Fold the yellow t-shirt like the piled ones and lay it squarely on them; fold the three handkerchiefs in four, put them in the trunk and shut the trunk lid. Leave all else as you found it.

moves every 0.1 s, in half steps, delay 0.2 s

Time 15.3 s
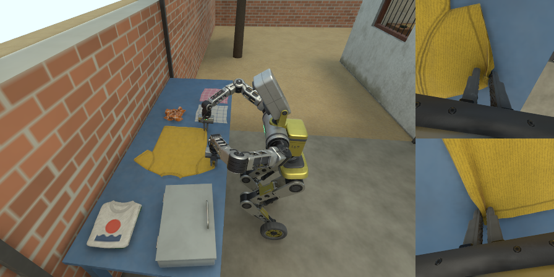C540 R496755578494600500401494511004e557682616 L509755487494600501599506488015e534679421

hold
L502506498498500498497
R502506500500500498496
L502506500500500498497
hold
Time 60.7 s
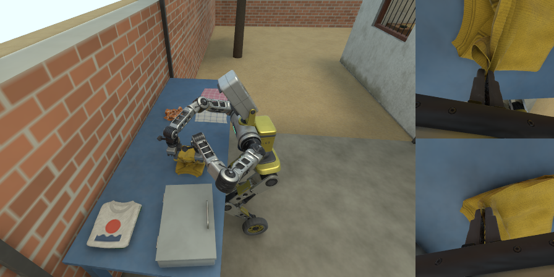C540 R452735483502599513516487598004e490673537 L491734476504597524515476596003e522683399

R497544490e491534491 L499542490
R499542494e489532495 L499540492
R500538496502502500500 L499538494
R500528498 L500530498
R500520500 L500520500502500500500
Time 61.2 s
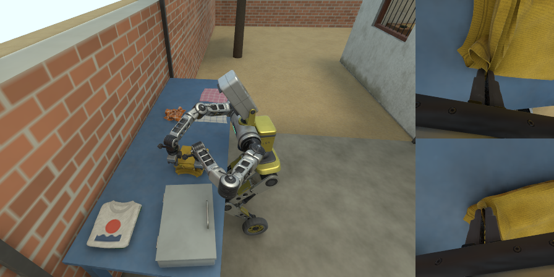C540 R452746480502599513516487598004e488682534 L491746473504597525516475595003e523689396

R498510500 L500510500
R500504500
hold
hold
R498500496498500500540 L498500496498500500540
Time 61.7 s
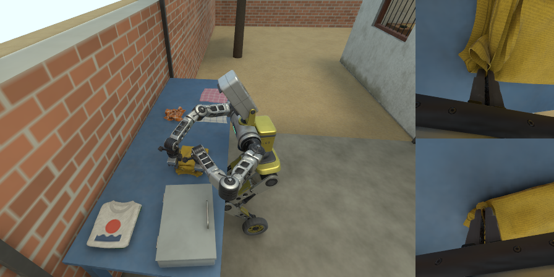C540 R452750479502599514517486598004e487685533 L491750473504597526516474595003e524692396

R499500492494500499540 L499500492498500500540
R499502488492500501533 L498502486496500502540
R498502484490500501500 L496502479496500502512
R498500480490500503500 L497500475494500501500
R498500478488500503500 L497500473492500501500
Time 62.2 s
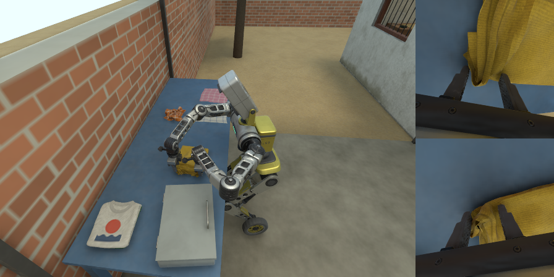C540 R452750478502600509517490598044e487685534 L490750470504597523516476596054e524691395

R497500475486500502500 L497500475492500501500
R495500473486500502500 L494500477492500501500
R497498473488500503500 L494498479490500501500
R499496476488500503500 L496498483490500503500
R500490486494500503500 L497496488492500503500
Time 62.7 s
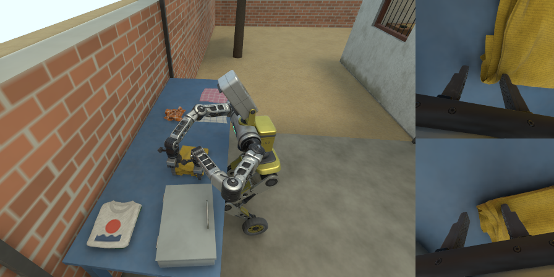C540 R451750471499600497517503599054e486685535 L489750464503599517516483597054e526691394

R500484496499500506500 L497492494494500503500
R506476503505500509500 L498486500497498506500e502486502
R507474509509500509500 L497480506499498508500
R507480511511500507500 L499478508501500508500
R505490513511500505500 L499480512501500508500
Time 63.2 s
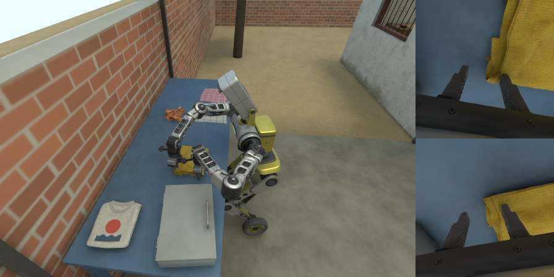C540 R451746469494600496517505598054e487682535 L489748462499599511516489598054e527689394

R504496515512500503500 L498486516501500508500
R504498517514500504500 L500490522501500508500
R504498517512500503500 L502496522501498506500
R504498515510500503500 L502498520501498506500
R502498514508500503500 L500500516502500504500
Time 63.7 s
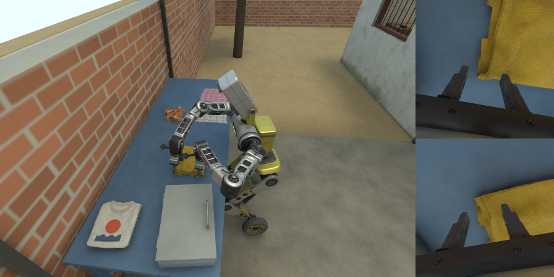C540 R453744473489599507516495598054e489679533 L488743466491599512517490598054e526687395

R501500510506500501500 L501500512502500502500
R499500506504500500500
L500500502
hold
hold
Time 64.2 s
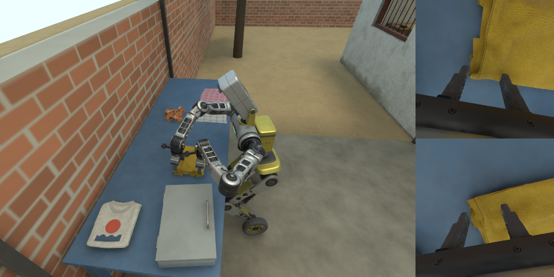C540 R453743475488598512517490598054e490677533 L489743469488599513516489598054e524686396

R500504500 L500504500
R500510498 L498508498
R500516498500500498500 L498514498
R498518498 L498518498
R498522498e492522501 L498522498498500498500
R498524498498500498500e490526503 L498524498
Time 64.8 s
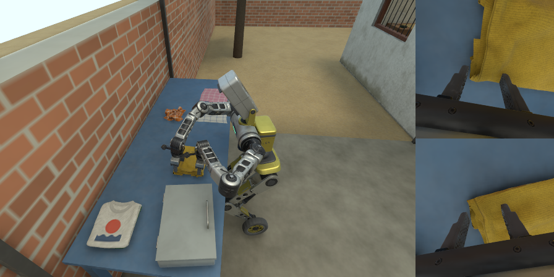C540 R453746475489599513516489598054e490679533 L488746469488599513516489598054e524687396

R498524498 L498526498500502498500
R498524498500500498500 L498524498500500498500
R500524496500500498500 L496522498500500498500
R500520498 L498520498e498500502
R500516498 L498516498
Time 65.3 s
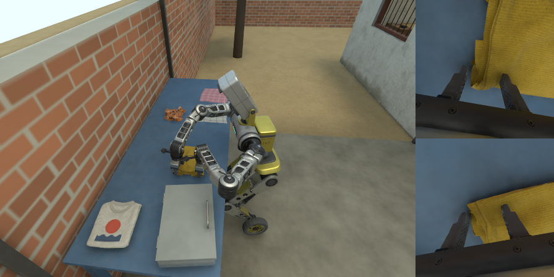C540 R453752475491599512516489598054e488684532 L488752468490599512516490598054e523690396

R500512498 L498512500
R500510498500500498500 L498510498498500498500
hold
R500510498
hold
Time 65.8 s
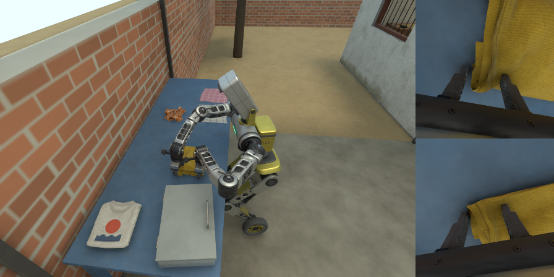C540 R453754474491599512516489598055e488686531 L487754468491599512517489598054e522690397

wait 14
R500510498500500500490 L500508498500500500460
R500510498500500500490 L500508498500500500460
R500510498498500500490 L500510498498500500460
R500510498498500500490 L500510496496500500490
R500510498498500500490 L500512496498500500492
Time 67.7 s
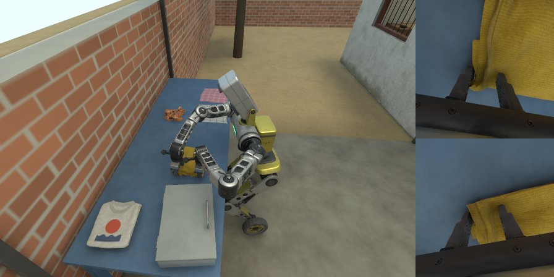C540 R453754474491599513517489598045e488686531 L487754469491599513517488598025e523690397

R500510498500500500490 L500512498498500500492
R500512496498500500490 L500512498498500498492
R500512496498500500490 L500512496498500498495
R500510496498500498490
R500512496500498498491
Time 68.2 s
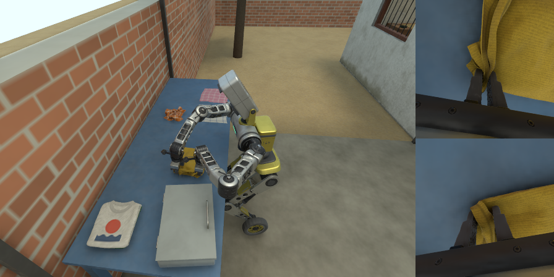C540 R453754475491599513517489598025e488686531 L487754469491599513517489598009e522690397

R500512498500498500492
R500512498498500500495
R500512498498500500495
hold
hold
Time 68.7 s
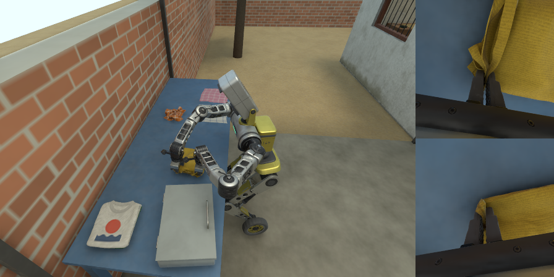C540 R453754474491599512517489598006e488686531 L487754468491599513517489598006e523690397

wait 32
R500504500 L500504498
R500496502 L502496500
R500484504 L502484504
R501470506 L501470508
R501460510502500500500 L501462510502500500500
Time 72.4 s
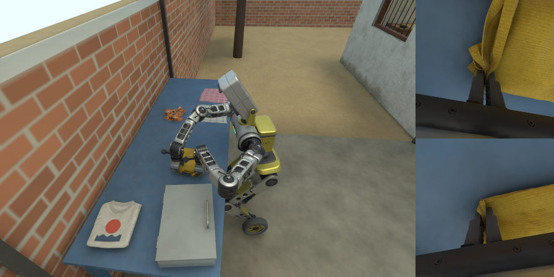C540 R453753474491599512516490598006e488685532 L487753468491599512517489598006e522690397

R501456512504500498500 L503458512504500498500
R501456512506500499500 L503456512504500498500
R500458514506500499500 L501456512506500499500
R501460512506500499500 L501460512506500499500
R499464512 L503466512504500498500
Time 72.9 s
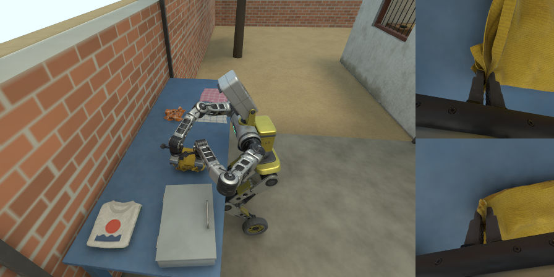C540 R453743477492599514516487598006e489680534 L488743471492599514517487598006e522686398

R501474510504500498500 L501474510504500498500
R499482508 L501482508
R500490502 L500490504502500500500
R500498502502500500500
hold
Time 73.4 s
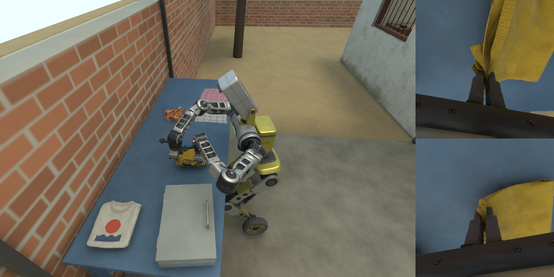C540 R453734480493598518516483597006e490676534 L488734474493598518516483597006e522683398

R500502500
hold
hold
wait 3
R500490504498500502500 L502492504
R501478508496500504500 L501480510498500502500
